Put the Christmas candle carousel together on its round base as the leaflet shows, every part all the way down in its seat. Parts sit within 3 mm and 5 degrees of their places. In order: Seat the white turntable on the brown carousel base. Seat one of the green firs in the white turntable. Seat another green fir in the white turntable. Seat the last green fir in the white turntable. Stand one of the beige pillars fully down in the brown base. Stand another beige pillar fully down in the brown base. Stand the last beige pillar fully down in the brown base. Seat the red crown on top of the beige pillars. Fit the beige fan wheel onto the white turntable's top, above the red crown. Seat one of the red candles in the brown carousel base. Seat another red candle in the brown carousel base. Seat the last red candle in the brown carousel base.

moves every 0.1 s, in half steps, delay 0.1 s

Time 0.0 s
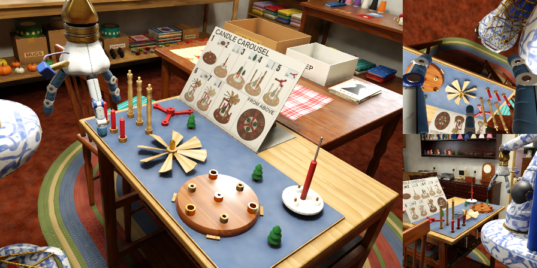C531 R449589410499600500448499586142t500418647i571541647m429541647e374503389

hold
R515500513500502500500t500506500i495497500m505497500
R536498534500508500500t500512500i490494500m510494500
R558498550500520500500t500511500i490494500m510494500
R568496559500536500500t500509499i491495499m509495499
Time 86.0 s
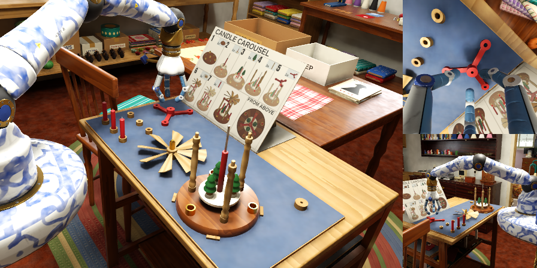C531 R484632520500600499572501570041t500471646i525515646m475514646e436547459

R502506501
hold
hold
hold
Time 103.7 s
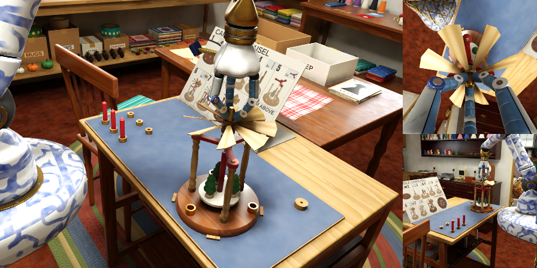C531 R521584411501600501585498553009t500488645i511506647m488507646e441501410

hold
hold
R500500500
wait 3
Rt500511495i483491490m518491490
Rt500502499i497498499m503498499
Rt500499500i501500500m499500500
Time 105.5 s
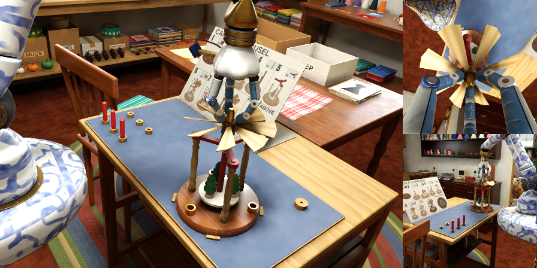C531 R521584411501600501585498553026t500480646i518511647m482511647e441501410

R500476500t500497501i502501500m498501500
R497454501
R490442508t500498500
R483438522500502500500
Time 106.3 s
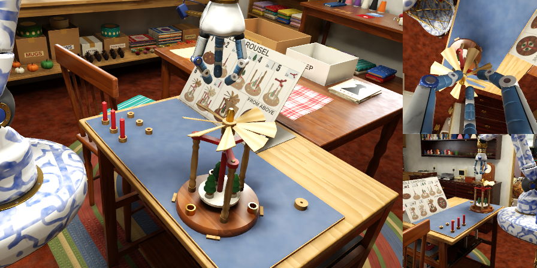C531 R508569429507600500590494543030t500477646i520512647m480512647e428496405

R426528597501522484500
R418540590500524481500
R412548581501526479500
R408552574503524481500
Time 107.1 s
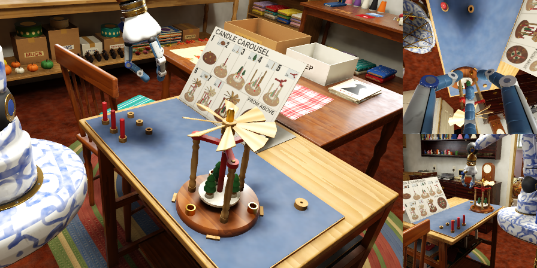C531 R469590462536593495593465509030t500477646i520512647m480512647e413493402

R395560549507524481500
R399566547507524481500
R404572543509520482500
R409576539508516484500
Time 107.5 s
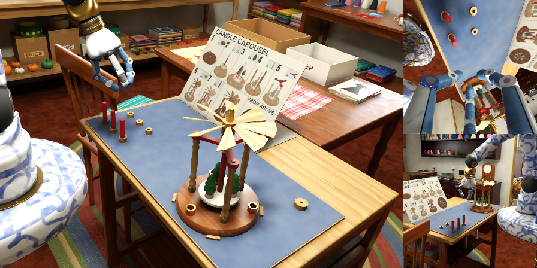C531 R448605472549587492587451492030t500477646i520512647m480512647e400498415

R431578529506512490500
R458576521
R488560511503502499500
R508540503
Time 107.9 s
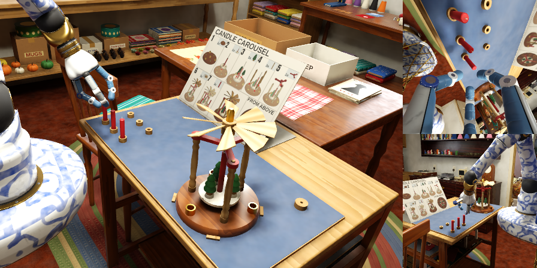C531 R441619476552585492584447487030t500477646i520512647m480512647e389507428

R511522498
hold
hold
hold
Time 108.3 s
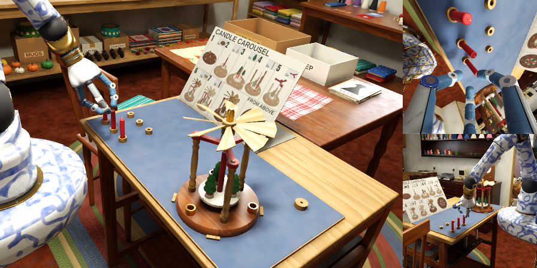C531 R442622476552585492584448487030t500477646i520512647m480512647e389508430

R517518496
R533538493499500502500
R539548492
R535550494
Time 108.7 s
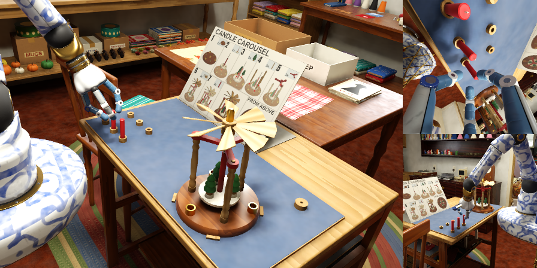C531 R448628475551585492584448487030t500477646i520512647m480512647e390512435

R527542496
R518528497
R509514497
hold
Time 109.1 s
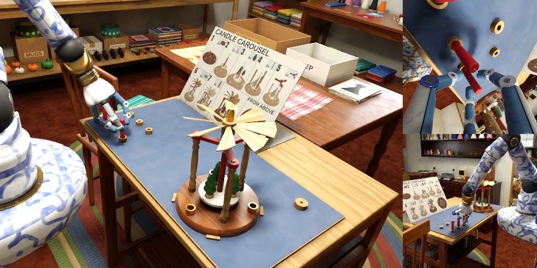C531 R452635474551585492584448487030t500477646i520512647m480512647e391516440

R500500500
Rt500502500i497498500m503498500
Rt500504500i495497500m505497500
Rt500504500
Rt500504500i495497499m505497499
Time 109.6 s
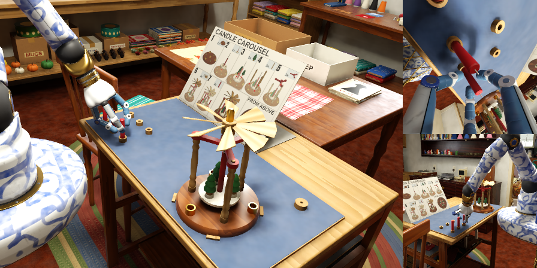C531 R452635474551585492585448487024t500480646i517510647m483510647e391516440

Rt500504500i495497499m505497499
Rt500504500i495497500m505497500
Rt500504500i496498500
Rt500504500i500501500m499501500
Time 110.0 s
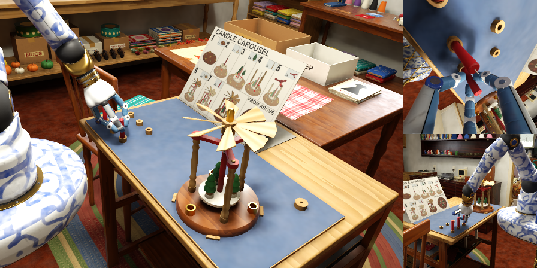C531 R452635474551585492584448487014t500485646i513507647m487507647e391516440

Rt500504500
Rt500501499i496498498m505498498
Rt500504497i490493495m511494495
Rt500508496i485490492m515491493
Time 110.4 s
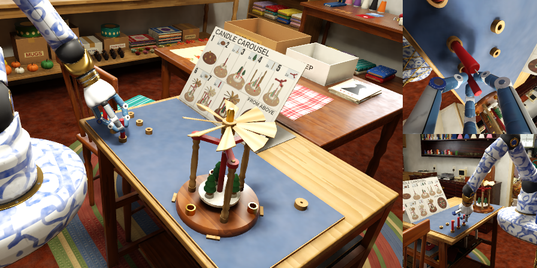C531 R452635474551585492585448487012t500487646i513508647m487507647e391516440

Rt500510495i484492491m515492492
Ri485493492m514494493
hold
hold
R500476500
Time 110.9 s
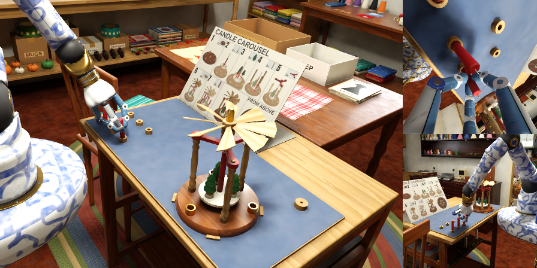C531 R452635474551586492585448487009t500487646i512505646m489506646e391516440

R503450499
R508434495500504500500
R519430493500508500500
R547430485498522499500
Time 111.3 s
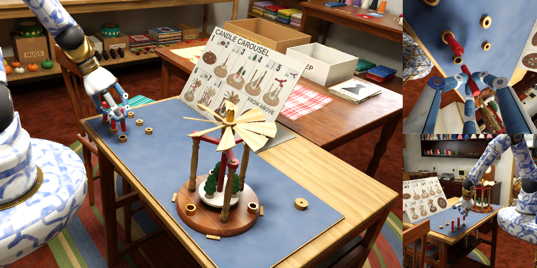C531 R455620473551586490584449483009t500488646i512505646m489506646e394508432

R573434475498536499500
R588452471500546500500
R593470467500552500500
R594486465500554500500
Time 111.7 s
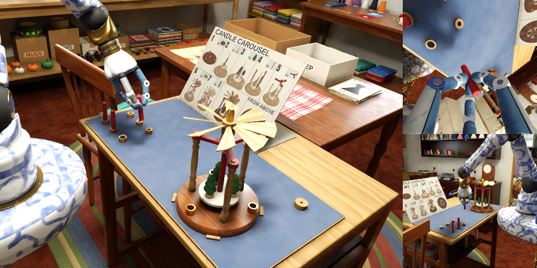C531 R471611466545586475575449458009t500488646i512505646m489506646e404507432

R593498462500554500500
R593506460500552500500
R591510459500552500500
R590514456501552498500
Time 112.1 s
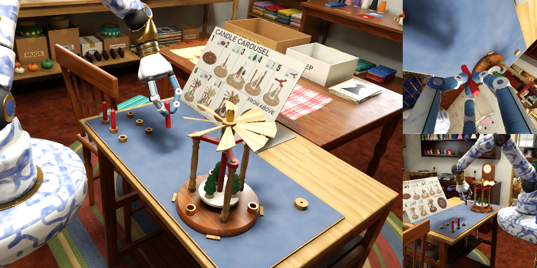C531 R491612457530586459553449432009t500488646i512505646m489506646e417514442

R590516453501552498500
R587520449503552499500
R584526443503550499500
R574532436500540500500m515494492
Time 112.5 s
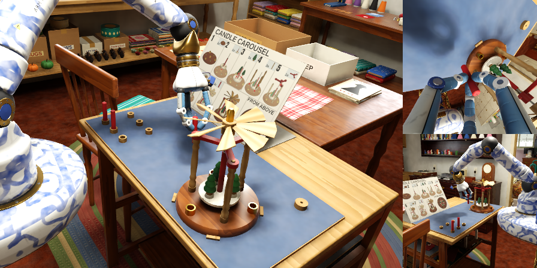C531 R509617446513586451522450416009t500488646i512505646m489506646e435525447

R561538435500528500500
R540534445501514498500
R518524461
R503512481
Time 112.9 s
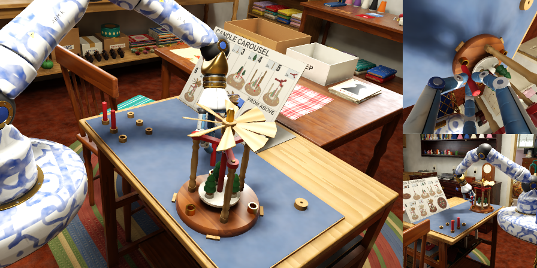C531 R518624434506586450510450414009t500488646i512505646m489506646e445530446

R500504493
hold
hold
R500500500502500501500
R503502499503500502500
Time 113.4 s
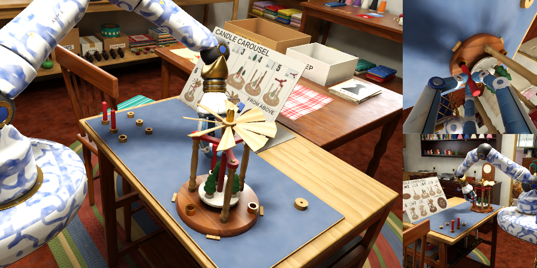C531 R518625433506587451511450414009t500488646i512505646m489506646e446530446

R506506499505500503500
R504508498
R501510498
R500510500502500501500
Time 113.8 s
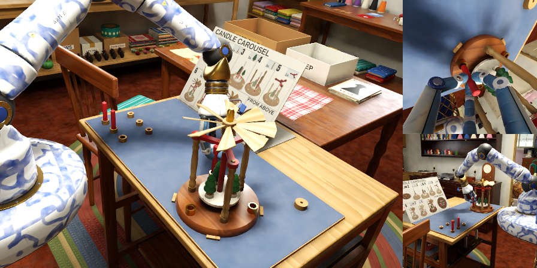C531 R519626433505588452511452413009t500488646i512505646m489506646e447530445

R500510500
R500510500
R499508502
R500508500
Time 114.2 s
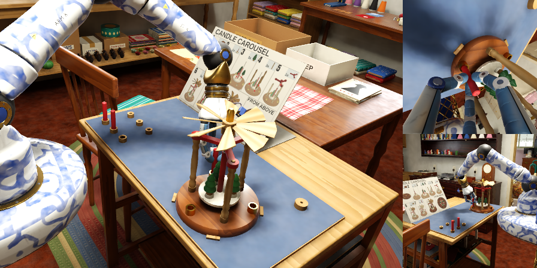C531 R519628433504588453512453413009t500488646i512505646m489506646e448531446

R500510500
R500510500
R500510500t501508496i486494493
R500498500
